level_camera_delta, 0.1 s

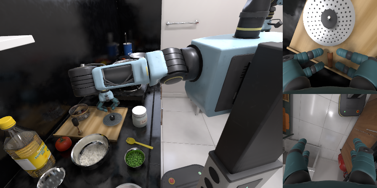R 649 198 791, 0 100 0, -98 0 -22, 112, tips 19 -66 131, 19 66 131, -19 66 131, -19 -66 131. L -225 513 628, 7 99 -16, -92 0 -38, 26, tips 19 21 109, 19 -21 109, -19 -21 109, -19 21 109. Base. Camera 535, -3 54 84, 100 5 0

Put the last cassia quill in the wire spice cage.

R500500500500500500500 L500503498497499499499t500499500i500501500m500501500r500500500 B500500500
